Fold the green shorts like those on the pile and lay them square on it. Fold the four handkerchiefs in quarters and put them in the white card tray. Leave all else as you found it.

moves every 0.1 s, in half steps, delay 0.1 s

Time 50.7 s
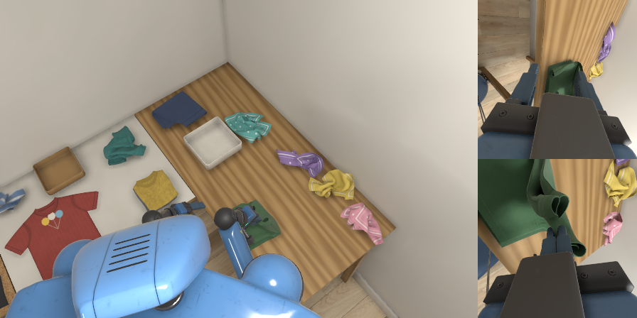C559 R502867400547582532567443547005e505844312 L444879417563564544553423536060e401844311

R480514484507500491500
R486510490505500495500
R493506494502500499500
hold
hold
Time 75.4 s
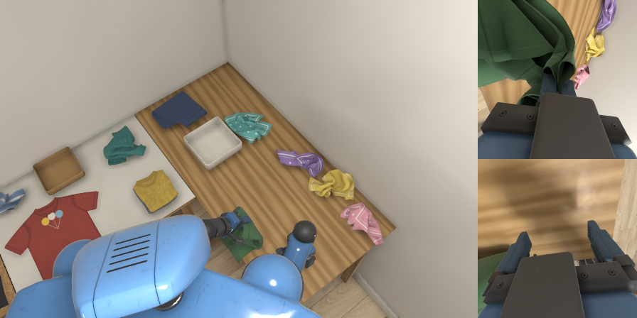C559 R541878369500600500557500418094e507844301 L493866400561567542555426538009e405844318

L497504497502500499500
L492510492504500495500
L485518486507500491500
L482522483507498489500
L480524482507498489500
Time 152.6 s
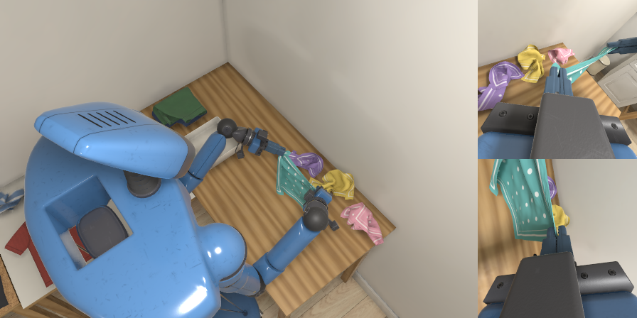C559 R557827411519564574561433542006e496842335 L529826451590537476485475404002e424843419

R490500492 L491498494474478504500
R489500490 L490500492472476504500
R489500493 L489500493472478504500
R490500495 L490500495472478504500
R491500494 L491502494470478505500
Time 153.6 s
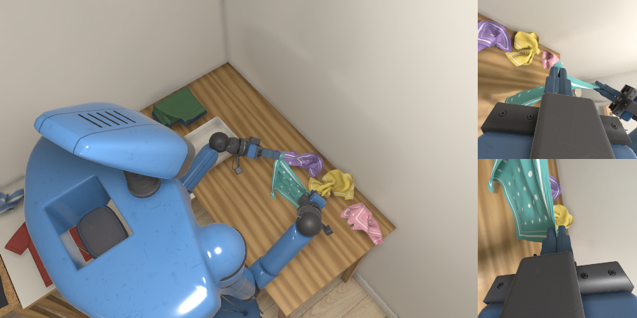C559 R552827407519564574561433542005e491843332 L524827448593537496525430433002e414845409

R489500493 L491500494472478504500
R489502493 L491502494470478505500
R491502494 L489502493470478505500
R491500494 L488502493472478504500
R490500492 L490502492472476504500
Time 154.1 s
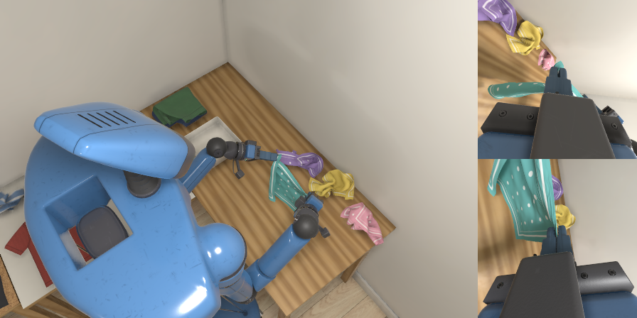C559 R549828405519564574561433542005e489844330 L521827446591541505540416462002e410844407

R490500492 L490500492471476502500
R490500495 L489502493470478505500
R490502495 L490502495470478505500
R491504494 L492502495472478504500
R491502494 L492504495472478504500
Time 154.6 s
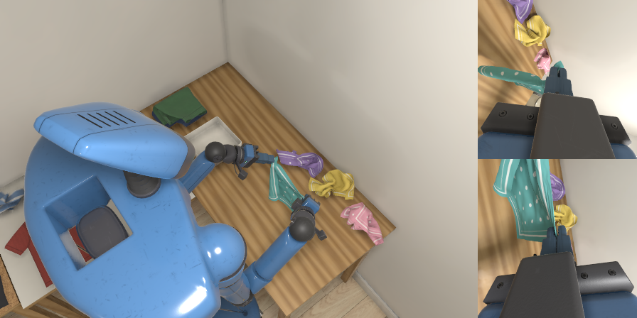C559 R546828403519564574561433542005e486844328 L518828444587547513548412497002e408844406

R491502494 L492504495470478505500
R491504494 L491502494470476505500
R491504494 L490502495472476504500
R491502494 L491504496472478504500
R491502494 L491504496470478505500
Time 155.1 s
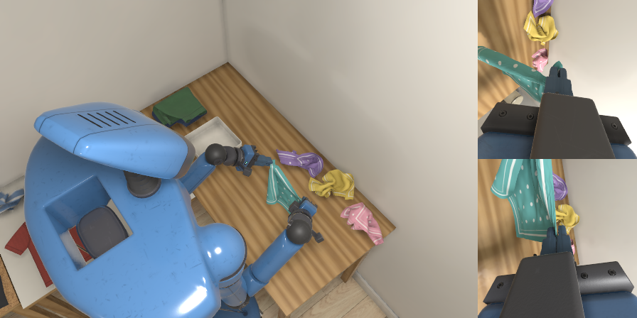C559 R544829402519564574561433542005e483844326 L516829443582555517548418532002e408844407

R491504494 L491502494470478505500
R491504494 L491504494472478504500
R491502494 L491504494472478504500
R491502494 L491502494470476505500
R491502494 L491502494470476505500
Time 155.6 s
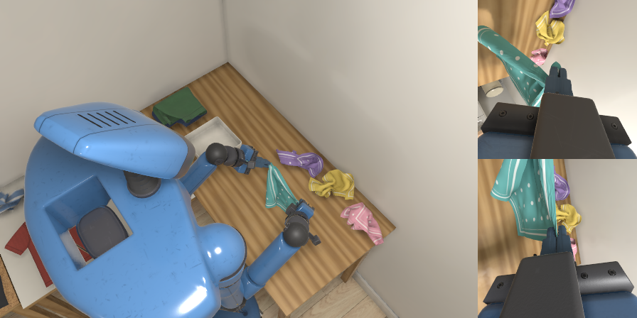C559 R542830400519564574561433542005e480845324 L513830441576563518541434563002e411844409

R493502493 L491504494472478504500
R491504494 L491504494472478504500
R491504494 L490502492470478505500
R491504494 L490502492470478505500
R491502494 L491504494472478504500
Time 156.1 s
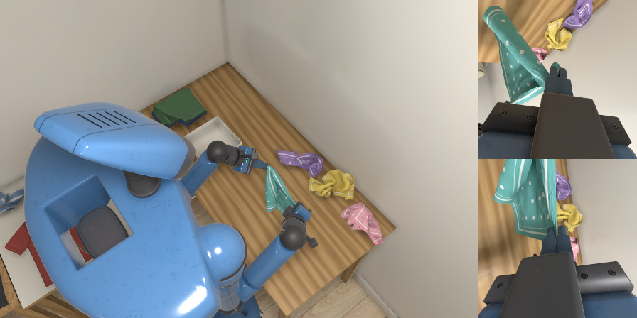C559 R539831398519564574561433542005e477845322 L511831439569571514526457586002e416845410

R492502495 L494502494478482502500
R495502496 L495502496485488502500
L496500498492494503500
hold
hold
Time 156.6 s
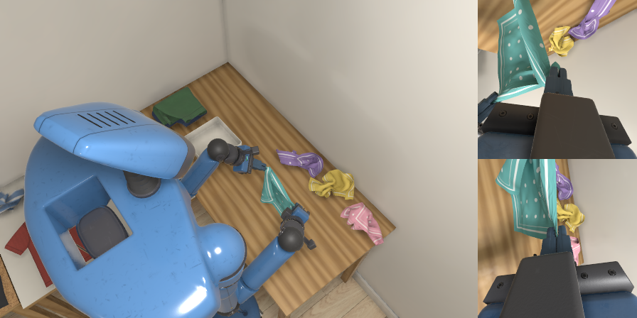C559 R538832397519564574561433542005e474844321 L509831438566575511516472595002e418844411

hold
hold
hold
L501500502
hold
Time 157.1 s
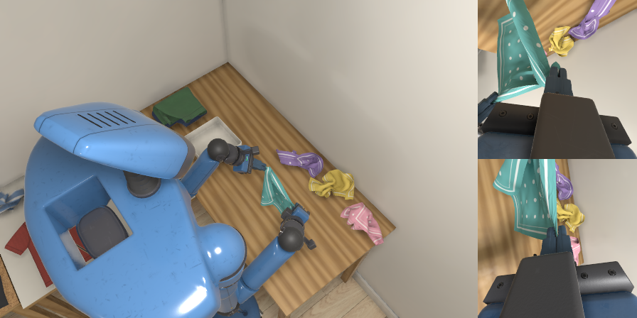C559 R538832397519564574561433542005e474844321 L509831438566575511516471594002e418844411

hold
hold
hold
hold
hold
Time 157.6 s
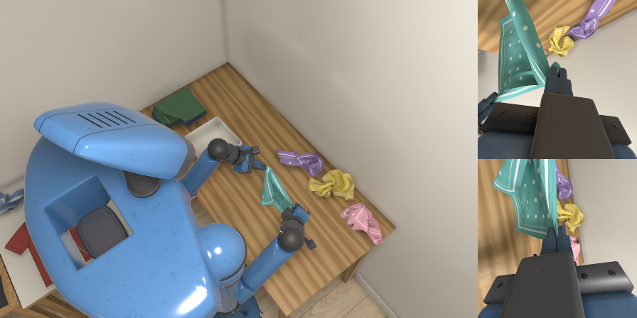C559 R538832397519564574561433542005e474844321 L509831438566575511516471594002e418844411

hold
hold
hold
hold
hold
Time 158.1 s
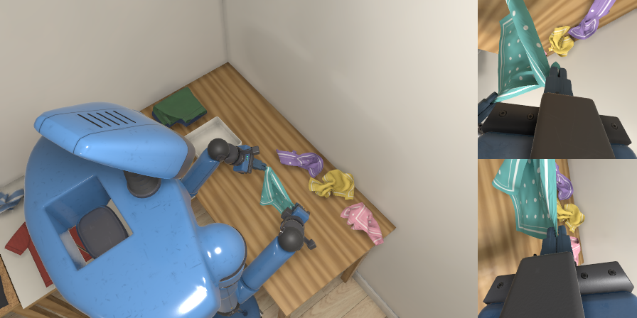C559 R538832397519564574561433542005e474844321 L509831438566575511516471594002e418844411

hold
hold
L500500500528532503500
L500500500556564510500
L499500498564574511500
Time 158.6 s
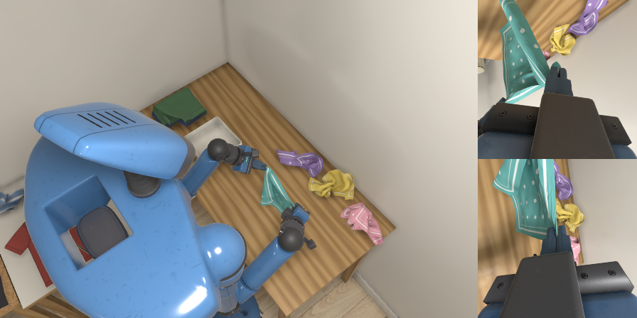C559 R538832397519564574561433542005e474844321 L509831438566574511532458585002e418844411

L500500500567574512500
L500500500569576511500
L500500500567576512500
L498498501567576512500
L500498500567576512500
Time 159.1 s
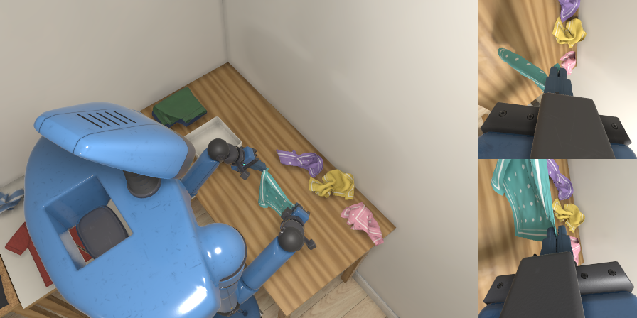C559 R538832397519564574561433542005e474844321 L509831438566574511574433505002e418844411

L500500500567574512500
L500500500567576512500
L500500500567576512500
L498500501569576511500
L498500501569576511500
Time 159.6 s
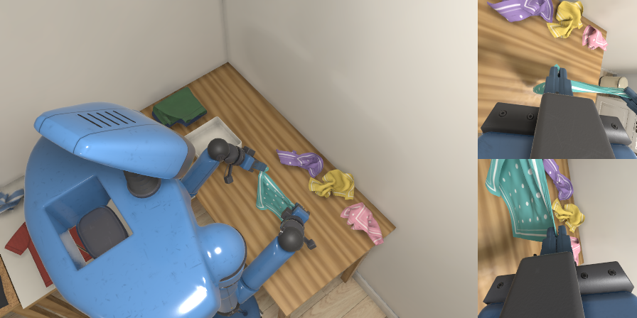C559 R538832397519564574561433542006e474844321 L510831438566574511551467420002e418844411

L498500501567574512500
L498500501568574514500
L498500501570574513500
L498500504570574513500
L496500505570576513500
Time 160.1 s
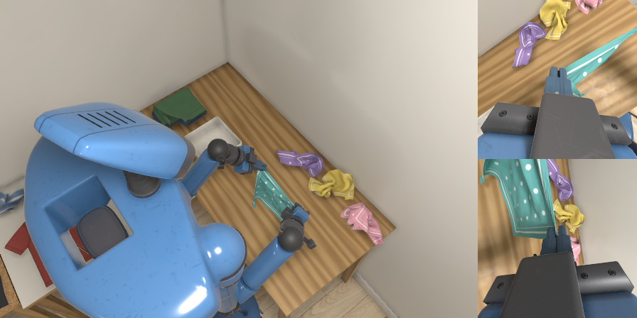C559 R538832398519564574561433542006e474844321 L510831438567574511482530406002e418844411

L496500505568574514500
L496500505570572513500
L498500504570574513500
L498502504570574513500
L496502505570574513500
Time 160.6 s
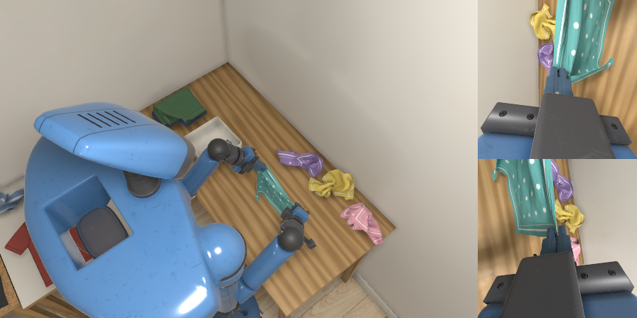C559 R538832398519564574561433542006e474844321 L510831438566574510429567476002e418844411

L496500505564568511500
L496500505540542508500
hold
hold
hold
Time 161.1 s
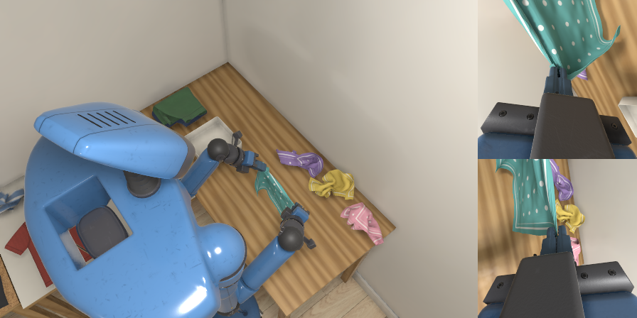C559 R538832398519564574561433542006e474844321 L510831438567574510427561530002e418844411

hold
hold
hold
hold
hold
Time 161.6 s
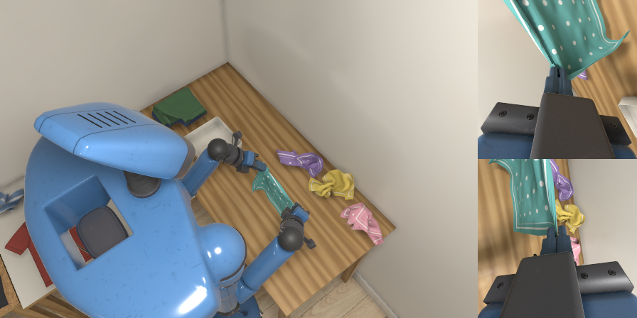C559 R538832398519564574561433542006e474844321 L510831438567574510427561530002e418844411

hold
hold
hold
hold
hold
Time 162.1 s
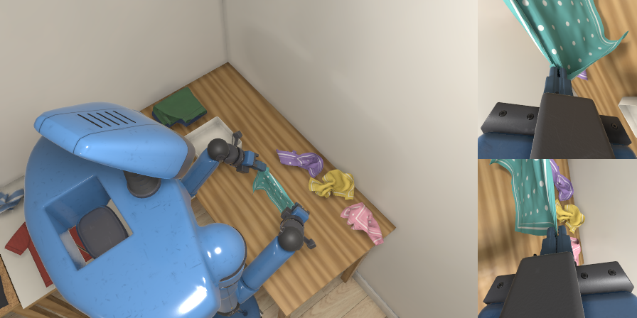C559 R538832398519564574561433542006e474844321 L510831438567574510427561530002e418844411

hold
hold
hold
hold
hold
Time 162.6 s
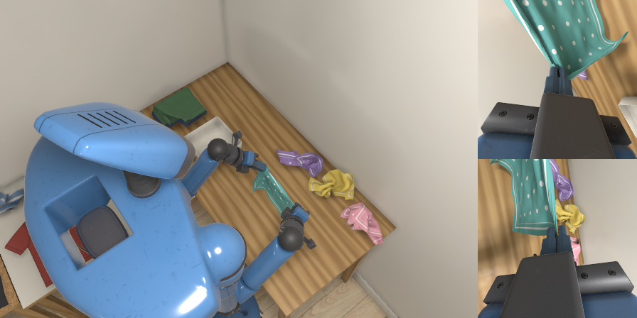C559 R538832398519564574561433542006e474844321 L510831438567574510427561530002e418844411

hold
hold
hold
hold
hold
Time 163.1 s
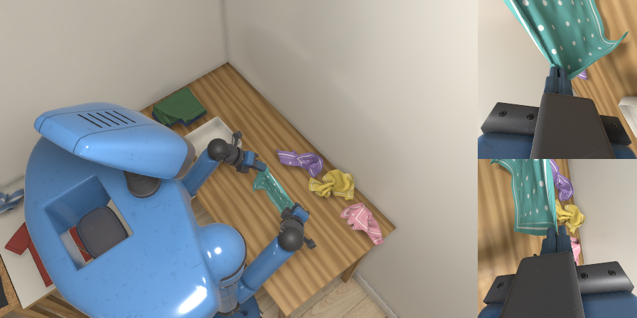C559 R538832398519564574561433542006e474844321 L510831438567574510427561530002e418844411

hold
hold
hold
hold
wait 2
L499500503512510504500
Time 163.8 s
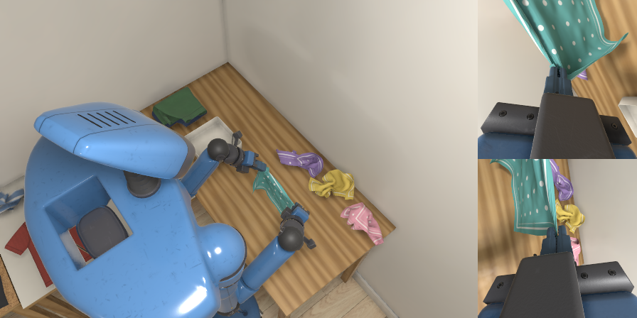C559 R538832398519564574561433542006e474844321 L510831438567574510427561530002e418844411

R501498497 L501500502524522504500
L500500500527524504500
L499500498527526504500
R501498497 L500498500527526504500
L502500499525526506500
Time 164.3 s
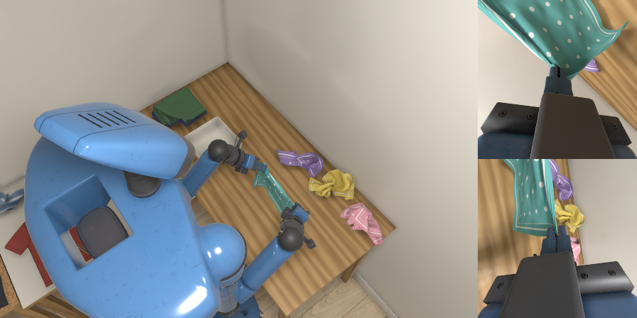C559 R538832398519564574561433542006e474844321 L510831437567574511435550558002e418844411

R500498500 L501500497525526506500
L501500497525526506500
L502500499527528504500
R500500500 L502498496524526504500
R498500501 L502498496514516503500
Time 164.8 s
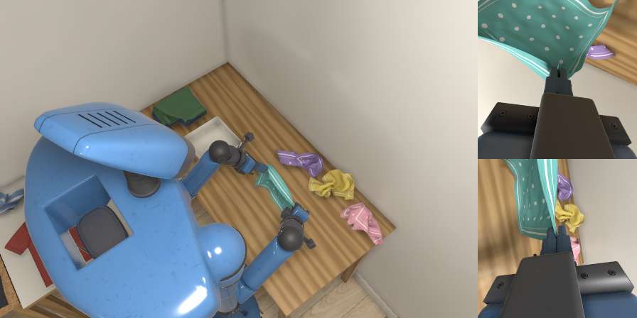C559 R538832398519564574561433542006e474844321 L511831436566574512454528584002e419844411

hold
L500500500
hold
hold
hold
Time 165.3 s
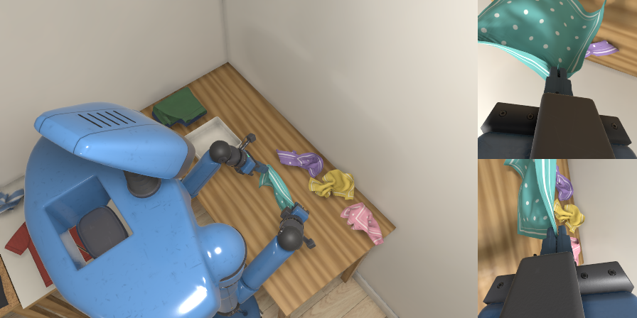C559 R538832398519564574561433542006e474844321 L511831436566574511456526586002e419844411

hold
hold
hold
hold
hold
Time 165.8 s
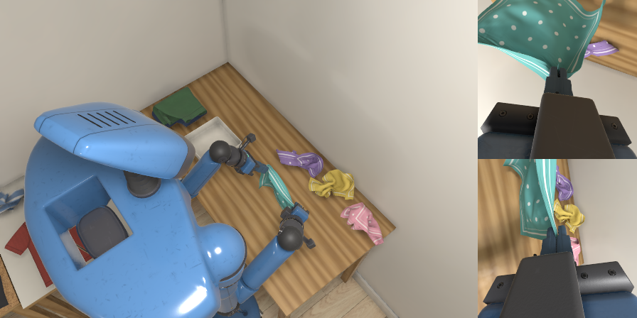C559 R538832398519564574561433542005e474844321 L511831436566574511456526586002e419844411

hold
hold
hold
hold
hold
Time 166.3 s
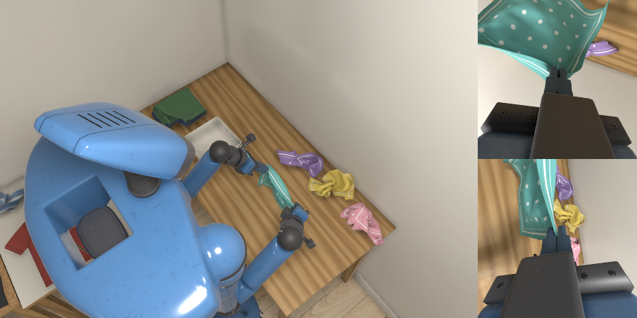C559 R538832398519564574561433542005e474844321 L511831436566574511456526586002e419844411

hold
R495506496 L493506497
R491514494501500497500 L486512492501500497500
R488520489502500496500 L478520488500498496500
R484524486502500496500 L474526486497496495500
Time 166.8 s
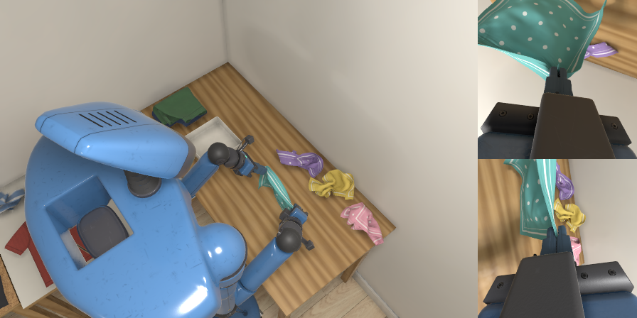C559 R537834397520564574561432542005e472844319 L509833435567574512456527586002e416845410

R490528492 L483528492
R503530501498500501500 L498530501498498501500
R516532511496500505500 L514532510499500506500
R528532518495500508500 L525532517498500508500
R531528518495500508500 L530530521498500508500
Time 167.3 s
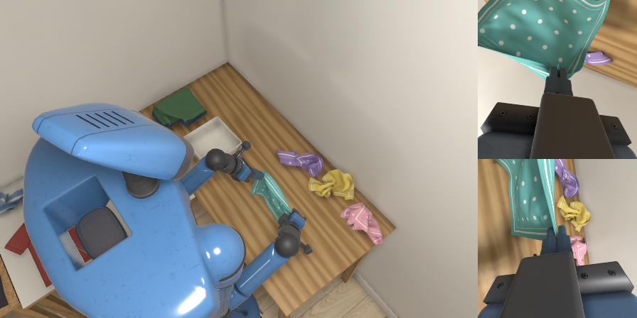C559 R537842397519565574561433543005e467843316 L508842435566574511454528584002e407844407

R529524520496500505500 L529526520498500508500
R529522519498500504500 L527522521498500508500
R529522520498500504500 L528520522500500507500
R530520521498500504500 L530520521500500507500
R531520523498500504500 L532520520500500507500
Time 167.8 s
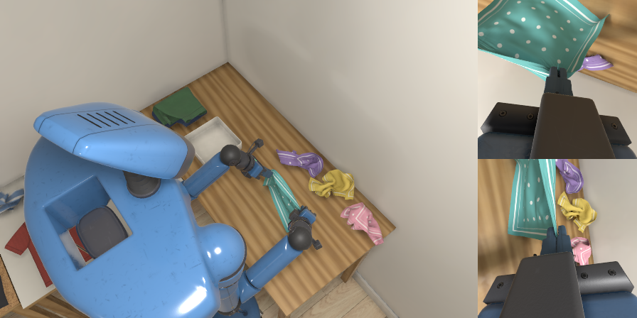C559 R545849403515568572565438545005e475844321 L516849441560580510452526584002e417844411

R533522522496500505500 L533520522500500507500
R532522520 L531520523500500507500
R530522521498500501500 L530522521499500506500
R529520520 L529522520499500506500
R529520519 L528520522498500508500
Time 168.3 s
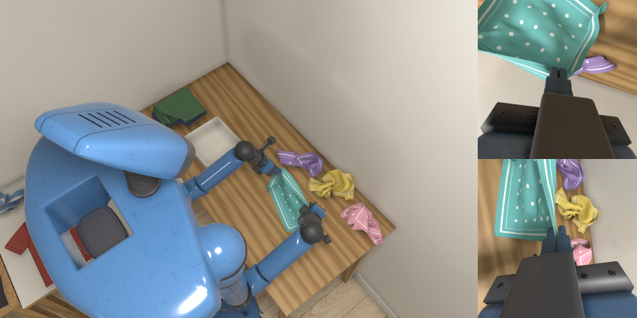C559 R554855409513570570566441546005e484844327 L525855447554584509450523583002e427843415

R530522521 L528522522498500508500
R530524521 L530522521500500507500
R529522519 L529522519500498507500
R524518516500502500500 L524516516500498507500
R516512511 L516510511500500504500
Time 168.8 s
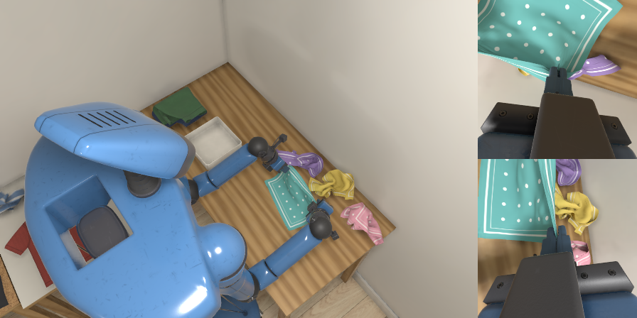C559 R563862415513570570566441546005e490843331 L534861453547588508448520583002e437841419

L508504505
hold
R499498498
hold
hold
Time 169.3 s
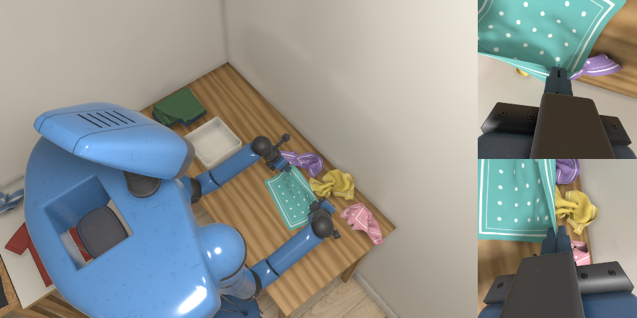C559 R564863415514570570567441546005e492843332 L535862454547588508448520583002e439840420

L500500500
hold
hold
hold
hold
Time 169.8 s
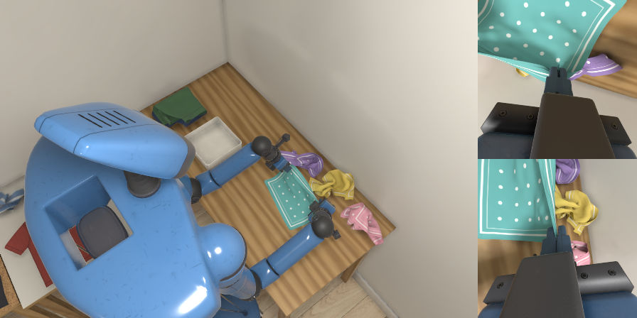C559 R564863415514570570567441546005e492843332 L535862454547588508448520583002e439840420

R500500500
hold
hold
hold
hold
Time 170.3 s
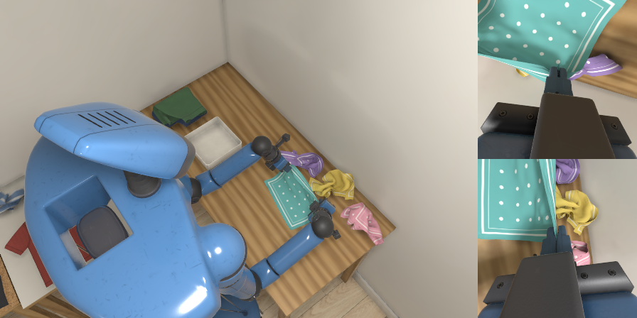C559 R564863415514570570567441546005e492843332 L535862454547588508448520583002e439840420

hold
hold
hold
hold
hold
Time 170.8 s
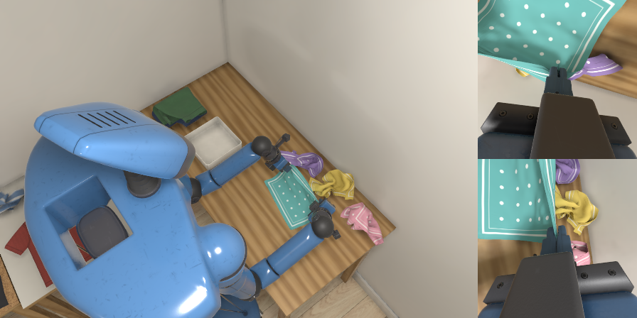C559 R564863415514570570567441546005e492843332 L535862454547588508448520583002e439840420

hold
hold
hold
hold
hold
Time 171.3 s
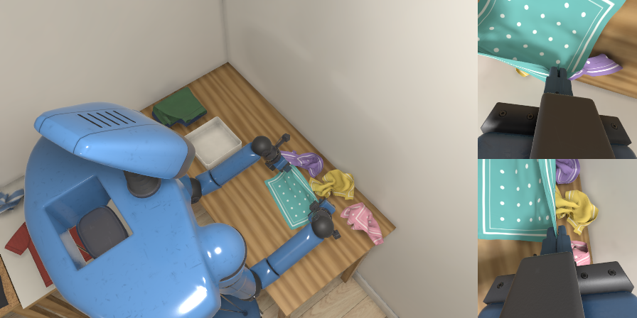C559 R564863415514570570567441546005e492843332 L535862454547588508448520583002e439840420

hold
hold
hold
hold
hold
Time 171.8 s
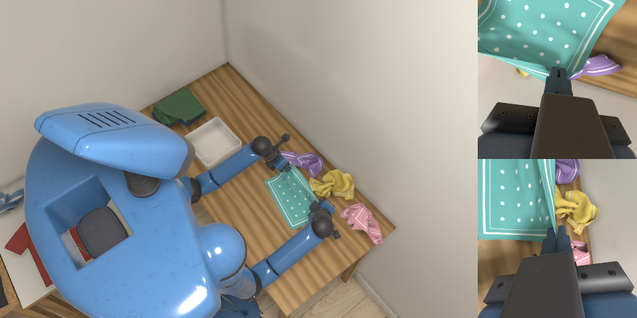C559 R564863415514570570567441546005e492843332 L535862454547588508448520583002e439840420

hold
hold
hold
hold
hold
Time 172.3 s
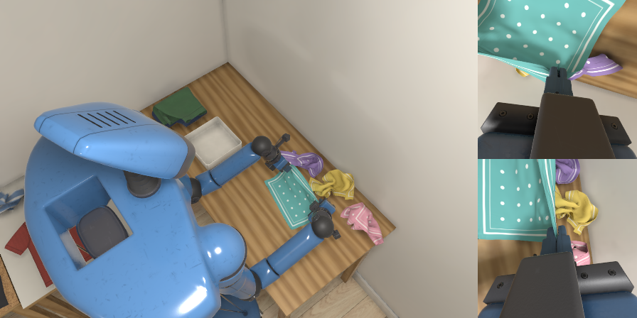C559 R564863415514570570567441546005e492843332 L535862454547588508448520583002e439840420

hold
hold
hold
hold
hold
hold
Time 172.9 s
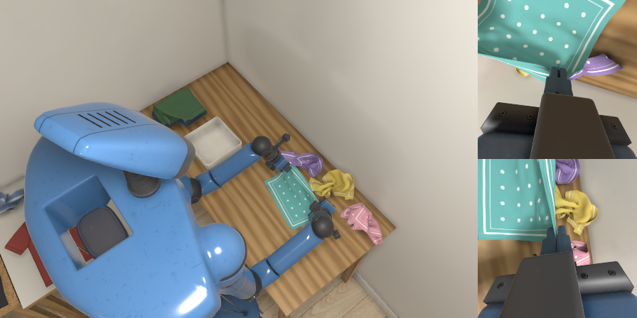C559 R564863415514570570567441546005e492843332 L535862454547588508448520583002e439840420

hold
R494506502500502500500 L499506506498500504500
R485512502502506499500 L500516512498500508500
R477518505502510496500 L500524519498500511500
R470524505502512496500 L499528524499500513500
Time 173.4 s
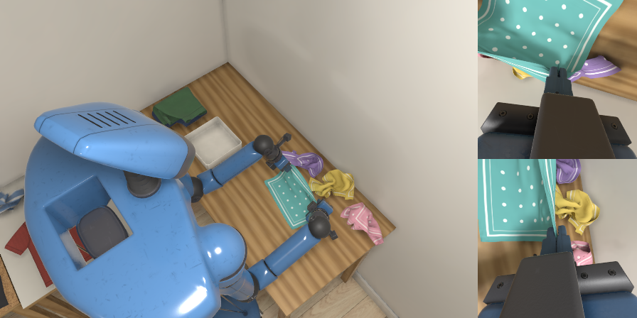C559 R562865416516569570568440543005e490843331 L535865456543590507447518583002e441840421

R470526505502512496500 L499530524500500514500
R472528504502512496500 L496532519498500515500
R477532501502512496500 L491536508497500514500
R482536495503512493500 L487538499499500513500
R484538494505510492500 L487536494499500513500
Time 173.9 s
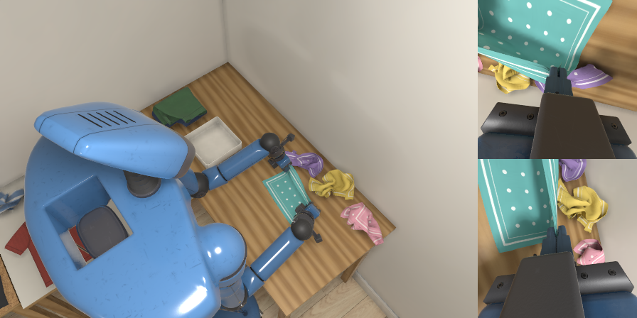C559 R555873417527567569570437534005e480844325 L534875460530595505445513583002e446837424

R483536492505510492500 L484536494499500513500
R479532490504506491500 L477534491498500511500
R475530490504502491500 L474530488499500510500
R471530488503500493500 L471528488499500510500
R471528488503500493500 L471528488498500511500
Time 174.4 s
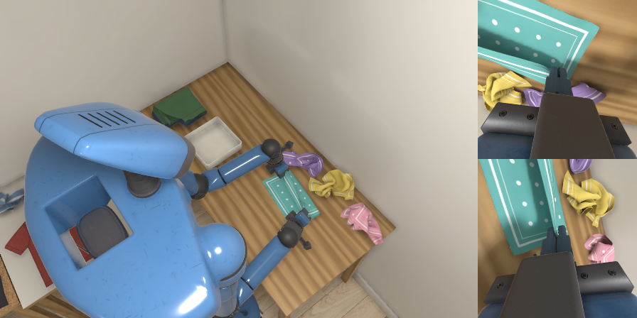C559 R549883414537562569566430527005e472844317 L528884458520598504444508582002e445838424

R471526488505500492500 L471526488498500511500
R468524487505500492500 L471524488499500510500
R468524487503500493500 L468524487499500510500
R468522487501500494500 L468522487498500508500
R474516488501500494500 L475516490499500506500
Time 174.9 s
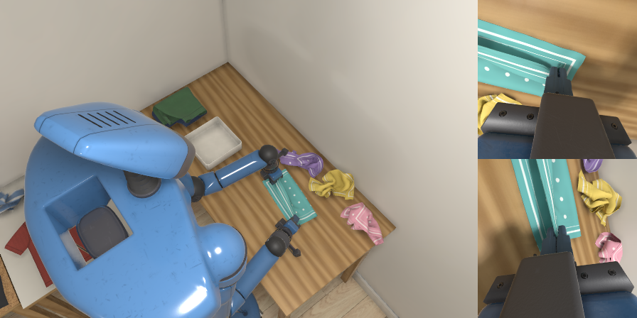C559 R540890411541557571561425525005e466843309 L520891454510599502443504582002e441839422

R481512493502498496500 L481512493499500506500
R491506496 L491506496
R497502499500500500500
R500500500
hold
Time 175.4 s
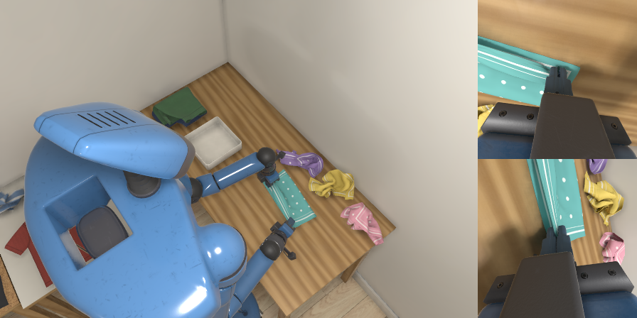C559 R537892409541556572559424525005e465842306 L516894453507600501443503582002e439840421

hold
hold
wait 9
L497500499
hold
hold
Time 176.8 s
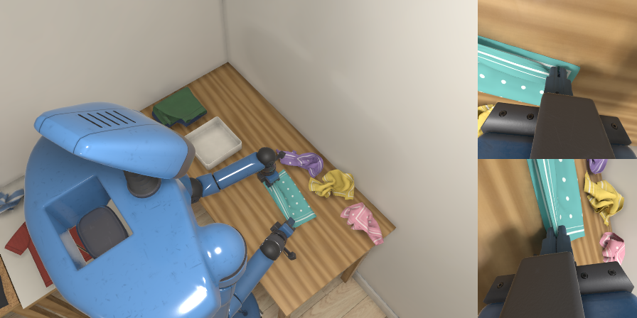C559 R537892409541556572560424525005e465842306 L516894453507600501443503582002e439840421

hold
hold
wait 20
R506500501498496501500 L497504499500500504500
R509502504498492504500 L496510498500502507500
R510502505498490504500 L496512498498502508500
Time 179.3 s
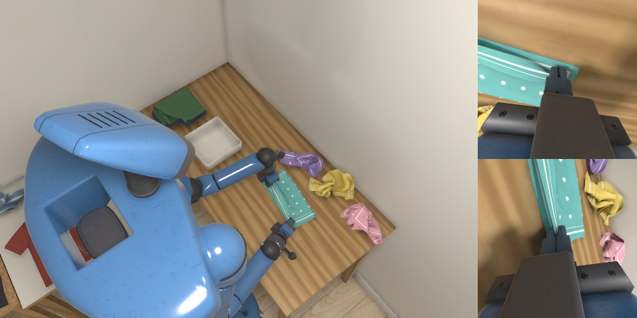C559 R537892409540556572559424526005e465842306 L516894453506600501443502582002e439840421

R510500505498488504500 L494512499498502508500
R505498504
R501498502 L497506499499500503500
hold
hold
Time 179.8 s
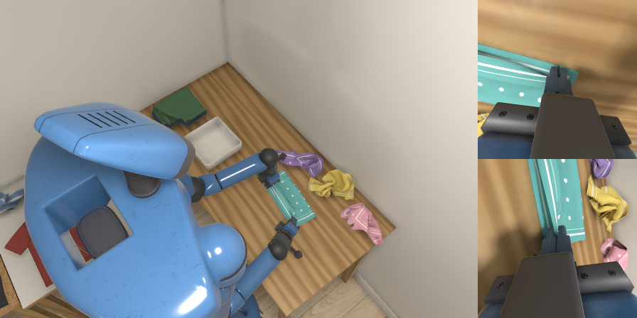C559 R539893410534558574559426531005e466843310 L515896452501600500444500583002e441839421

hold
hold
R500500500500500500515 L497508499501500502528
L497510499
R500498500 L497510499
R500496500 L500506500498500501500
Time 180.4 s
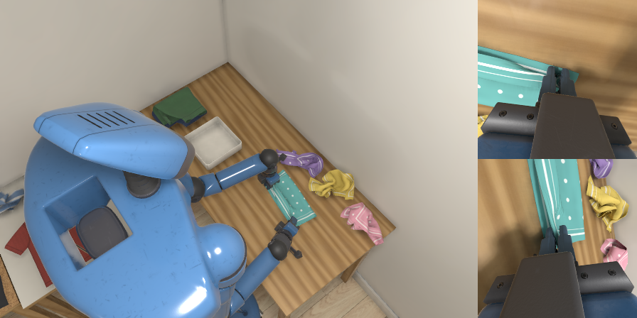C559 R539893410534558574559426531016e466843310 L515897452500600501444500583017e441840421

R498492494 L498504501
R495488489 L498502501
R492488484
R492488479
R494492487
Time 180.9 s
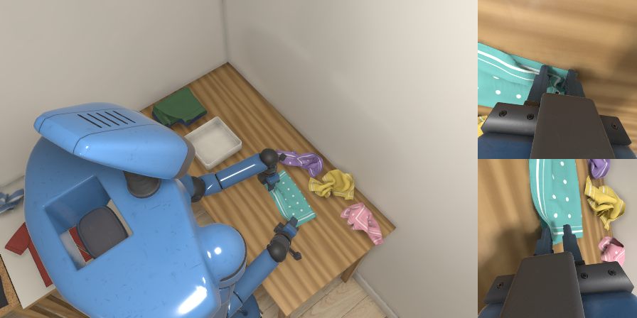C559 R538890408534558574559426531020e464842308 L515897453500600500444500583030e442839421

hold
hold
hold
hold
R497490492 L498490501
R495478484 L498476501
